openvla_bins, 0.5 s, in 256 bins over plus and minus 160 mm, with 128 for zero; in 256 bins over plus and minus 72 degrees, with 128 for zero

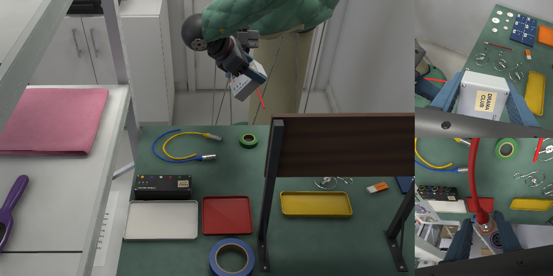R 82 -184 1148, -3 98 18, 97 -1 25, 34. L 135 -180 1085, 74 36 57, 18 71 -68, 60. Camera 924, -1 -72 -69

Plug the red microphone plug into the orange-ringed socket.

129 114 125 128 128 128 120 128 128 128 128 128 128 115
